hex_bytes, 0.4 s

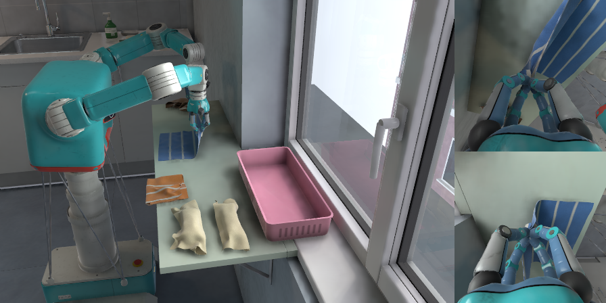R -111 661 1433, 0 100 -1, -82 1 57, 0, tips 0 -9 120, 7 0 119, 0 4 118, -6 0 119. L -135 627 1610, -1 100 0, -13 0 -99, 0, tips 0 3 121, 9 0 122, 0 -5 123, -6 0 124. Base. Camera 768, 0 47 88, 100 1 0

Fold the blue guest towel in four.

8DC8E383885D792802FFF8008008008008008008008008008008008006B385888080A87F699FFF800800800800800800800800800800800800800800800
